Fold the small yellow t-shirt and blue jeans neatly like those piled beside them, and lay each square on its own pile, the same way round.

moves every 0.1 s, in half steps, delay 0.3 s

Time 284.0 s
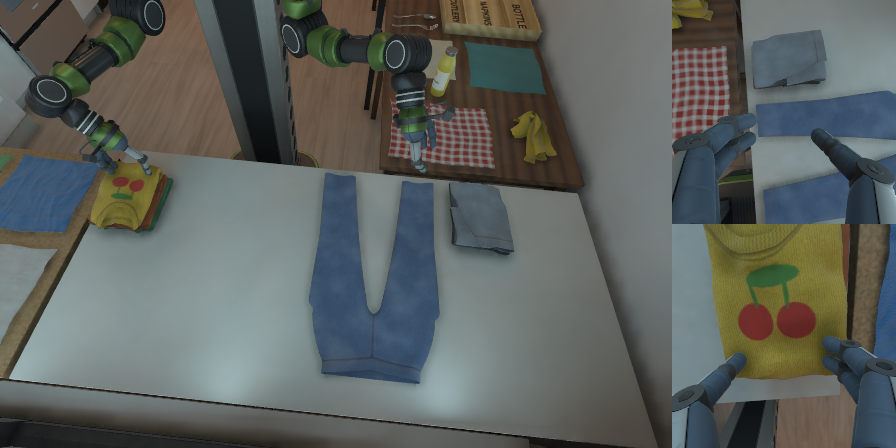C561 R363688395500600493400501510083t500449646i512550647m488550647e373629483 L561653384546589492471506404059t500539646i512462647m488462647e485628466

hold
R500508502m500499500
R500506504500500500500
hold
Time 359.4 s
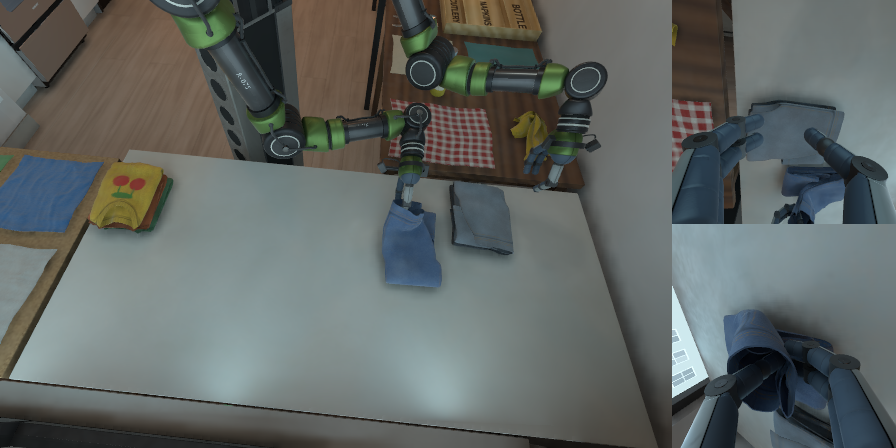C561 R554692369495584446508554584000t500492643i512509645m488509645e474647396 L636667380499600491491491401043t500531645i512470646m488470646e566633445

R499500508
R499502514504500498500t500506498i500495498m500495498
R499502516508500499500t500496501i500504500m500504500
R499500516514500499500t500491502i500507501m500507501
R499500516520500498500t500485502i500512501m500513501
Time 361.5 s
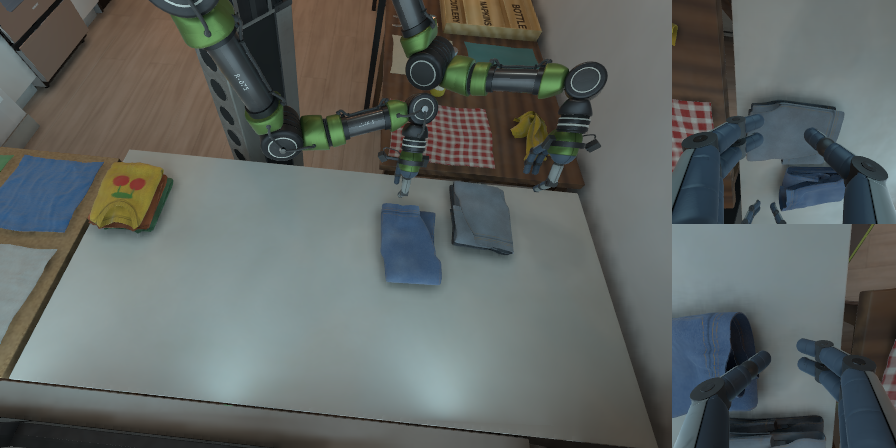C561 R556695391500600498509502600028t500477646i512522646m488522646e473648395 L636666380499600491491491401043t500531645i512470646m488470646e566633445

R498480500502500500500 L496498500
hold
hold
hold
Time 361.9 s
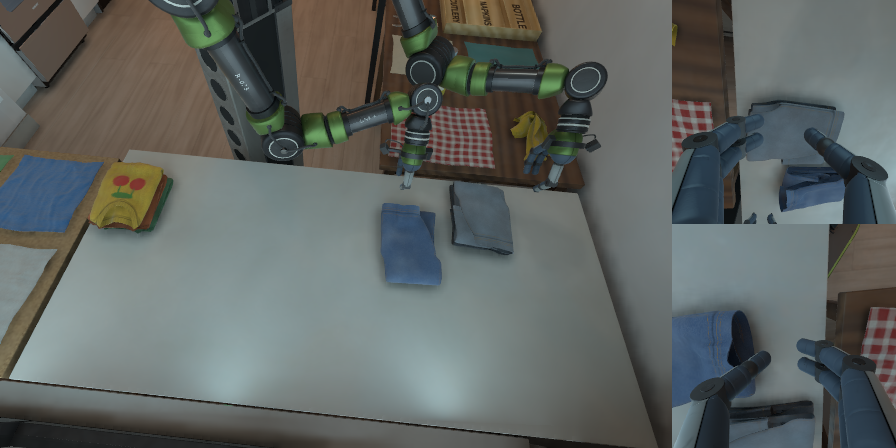C561 R556687393501600504509496599028t500477646i512522646m488522646e473647394 L636667379499600491491491401043t500531645i512470646m488470646e566633445

R498496484500504498500t500496500i500504500m500504500
R499494468500508496500t500487500i500513500m500513500
R501490450501512494500t500485500i500515500m500515500
R500488440501514494500t500488500i500512500m500512500
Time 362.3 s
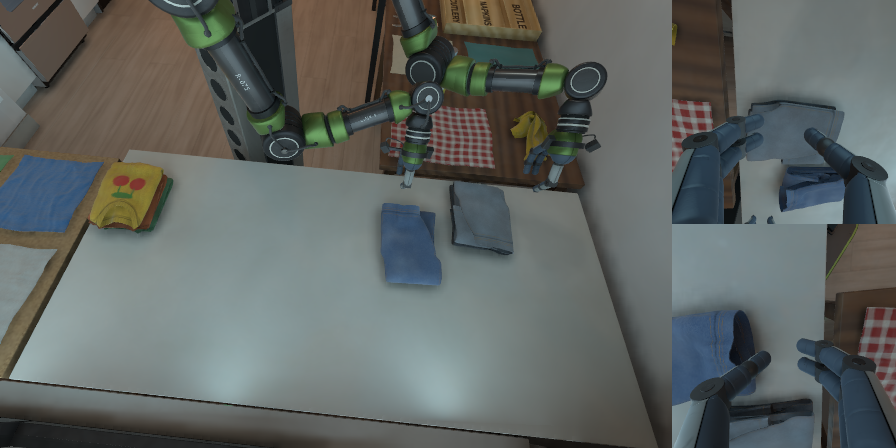C561 R556686392500600505509495599028t500477646i512522646m488522646e474647394 L636667379499600491491491401043t500531645i512470646m488470646e566634445

R499486430501516492500
R497486423501518492500
R494484415501522490500
R491484409499522490500
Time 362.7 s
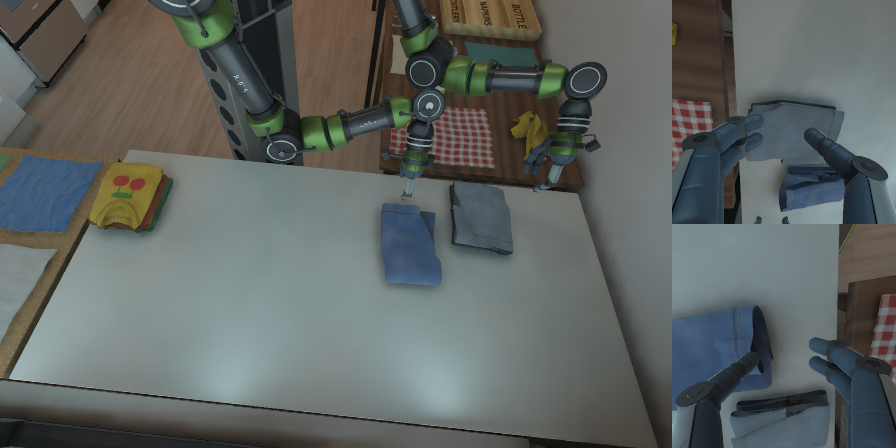C561 R557684384504600505516494599057t500462646i512536647m488536647e473647392 L636667379499600491491491401043t500531645i512470646m488470646e566634445

R485484402499524490500
R479484398499524492500
R474484395499526492500
R466486392497528492500 L496498498t500501500i500499500m500499500
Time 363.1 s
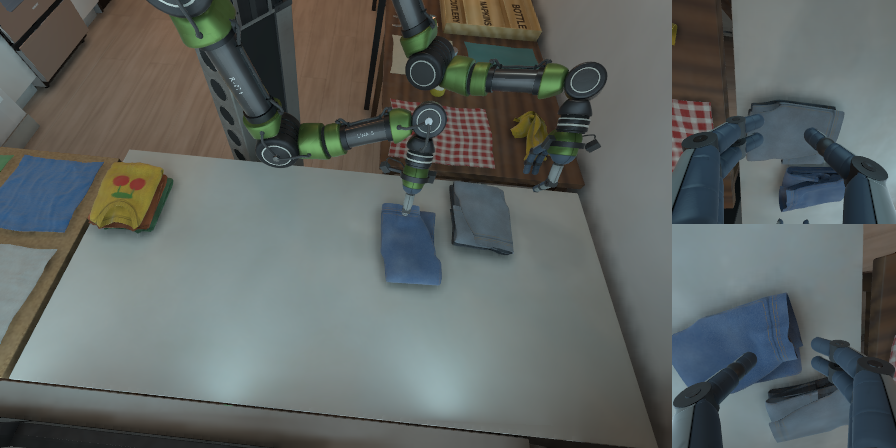C561 R556682370510599505527492596059t500461646i512538647m488537646e472648389 L636667379499600491491491401043t500531645i512470646m488470646e566634445

R460488390497528492500 L487498491
R452488387497528492500 L476500480
R446490386497528492500 L463500470502500498500
R438492388497528492500 L453502463
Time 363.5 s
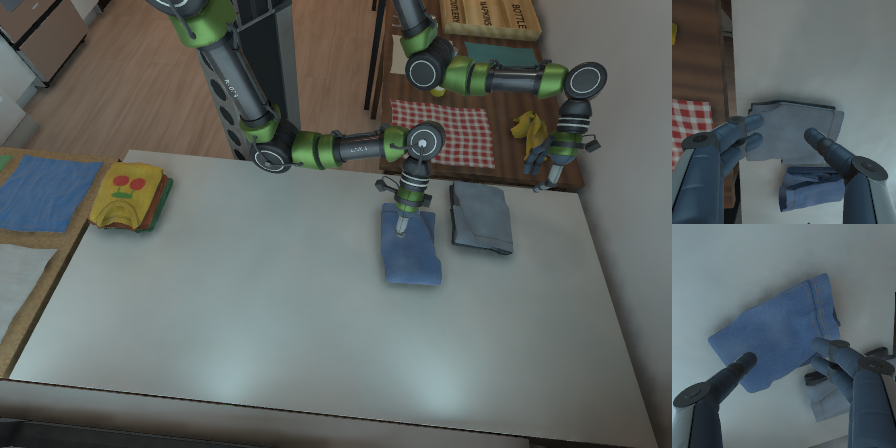C561 R552680352515599503541491591059t500461646i512538647m488537646e470648385 L636667379499600491491491401044t500531645i512470646m488470646e566634445

R432494391495530493500 L448502457504500500500
R426496395495530493500 L442504452
R419496398494530495500 L437504448504500500500
R415496402495530493500 L431508445
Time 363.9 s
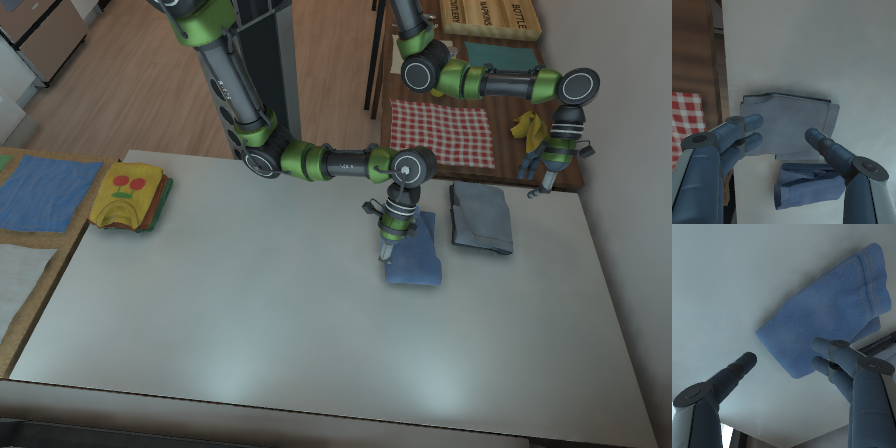C561 R543678332520598499555490583059t500461646i512538647m488537646e467649382 L630667374499600492491492401045t500532645i512470646m488469646e564635444

R410496407494530495500 L427508443504500498500
R406498413494530495500 L423510443
R403498419496528496500 L421510442504500498500
R401500424496528496500 L417512442504500500500
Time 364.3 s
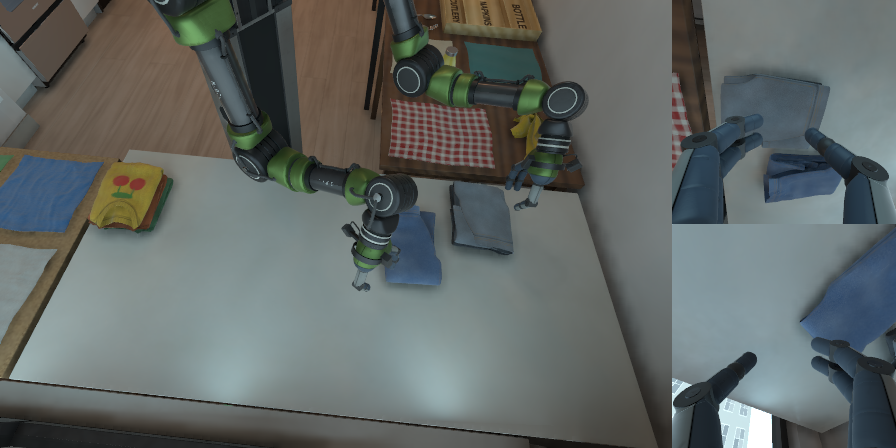C561 R530678315523597492568489572059t500461646i512538647m488537646e463649380 L620668365499600495491495401045t500532645i512470646m488469646e559636441

R400500432496526498500 L415512442506500501500
R399502438494526497500 L411514443506500501500
R401502446494526499500 L409516443506500499500
R402504453496526500500 L407516445508500499500
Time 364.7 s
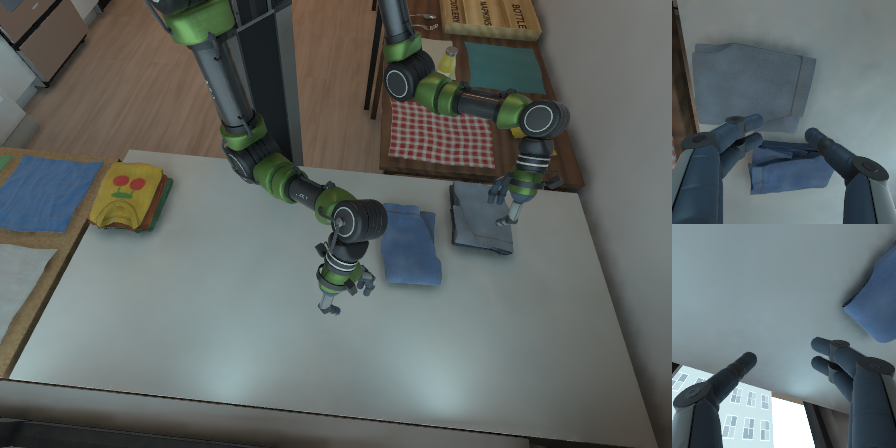C561 R513678301524596487579488560059t500461646i512538647m488537646e458650379 L606670355500600497491497400045t500532645i512470646m488469646e553637437

R405504461496524500500 L407518447508500499500
R409506465496522498500 L408518449508500499500
R412506472496520500500 L412522452506500499500
R418506478498520500500 L418522454506500501500
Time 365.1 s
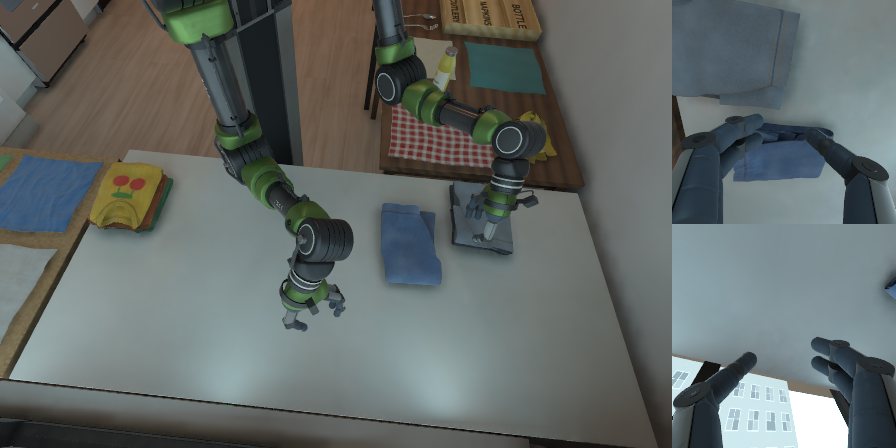C561 R499678292523596482586489549059t500461646i512538647m488537646e455650379 L593673347500600501491501400045t500532645i512470646m488469646e547638433

R423506483498518500500 L424524457506500501500
R431506485498516500500 L429526461506500501500
R439506490498514500500 L435528464506500499500
R448504493498512500500 L443528468506500499500
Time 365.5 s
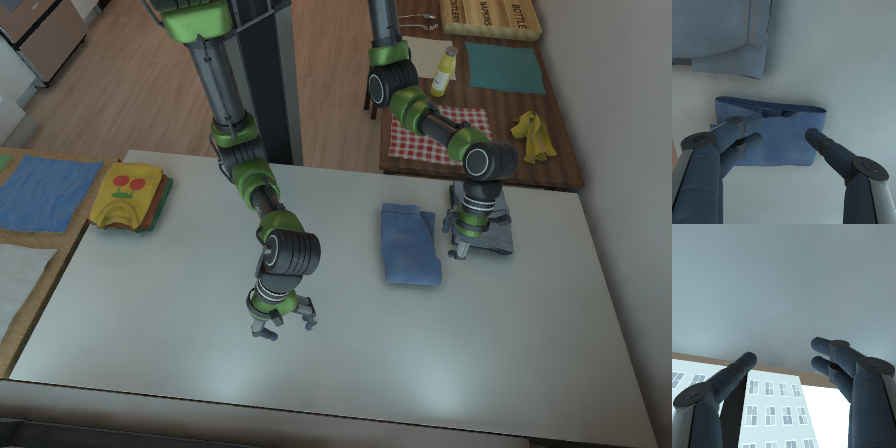C561 R484679287521595478592488539059t500461646i512538647m488537646e452651380 L578676338501600506491506401045t500532645i512470646m488469646e541637429

R466502497 L450530471
R484500500 L458534476
L467538483
L475538488
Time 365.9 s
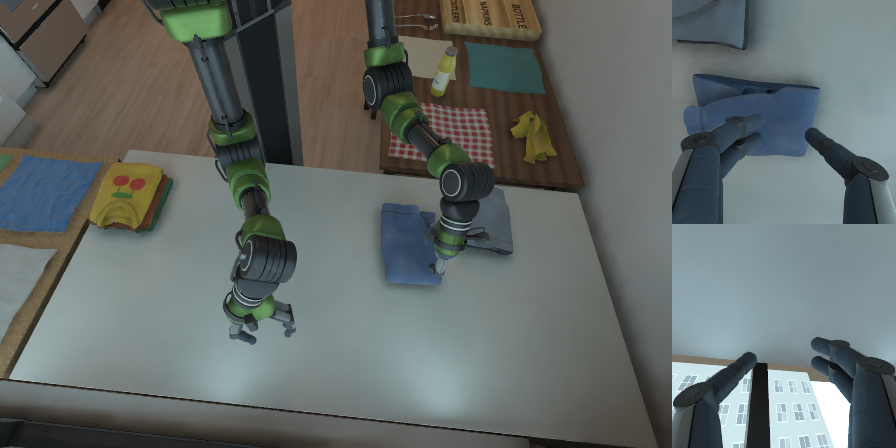C561 R472681284520595475595488530059t500461646i512538647m488537646e450651382 L565682331501599511491511401045t500532645i512470646m488469646e538635424

L485526493
hold
L496502500
hold
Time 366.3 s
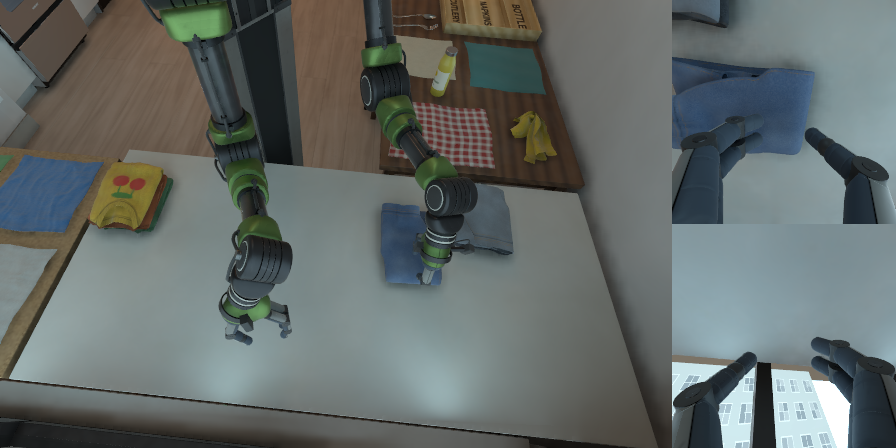C561 R471681284519595474595488529059t500461646i512538647m488537646e450651382 L560688328501599511491511401045t500532645i512470646m488469646e535634422

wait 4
R502496504 L502498504
hold
hold
L500498504
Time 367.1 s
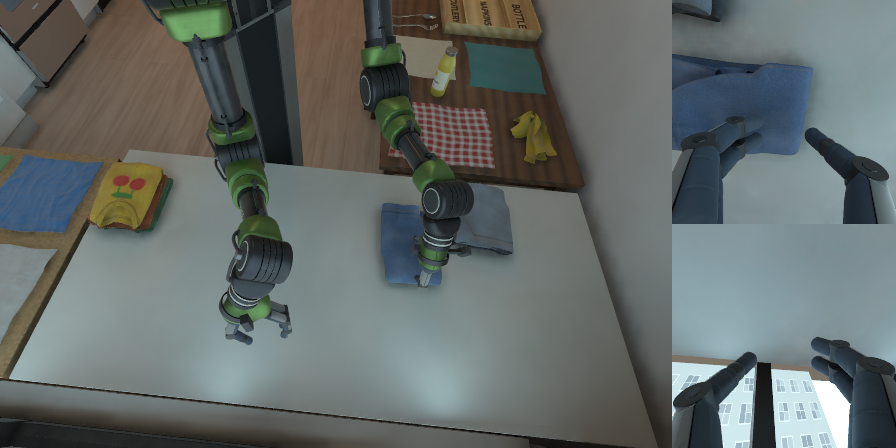C561 R471681284519595474595488529059t500461646i512538647m488537646e450651382 L559689327501599511491511401045t500532645i512470646m488469646e535634421

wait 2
R484500497500504500500 L500502502t500501500i500498500m500499500
R467500491498508502500 L500504502
R449502485498512502500 L498508500
R437504484496514502500 L498510500
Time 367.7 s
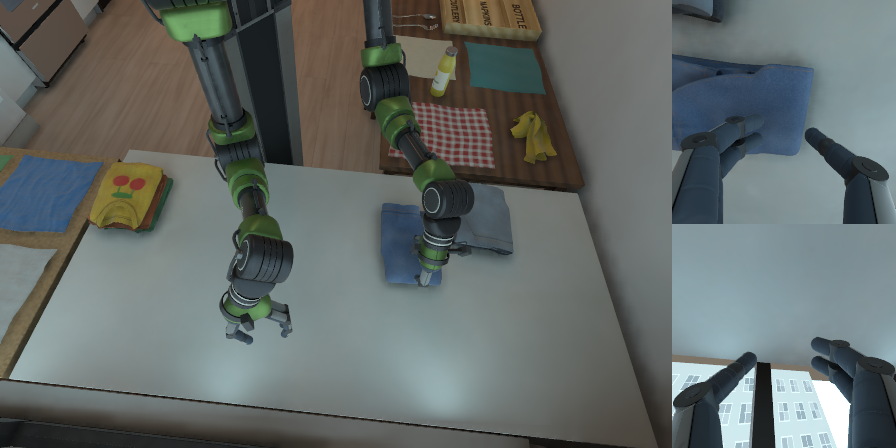C561 R471681284519595474595488529059t500461646i512538647m488537646e450651382 L559689327501599511491511401045t500532645i512470646m488469646e535634422

R425504483496516500500 L496514500
R417506484496518502500 L498516500
R407506485496520502500 L498518498
R401506487496522502500 L498520498
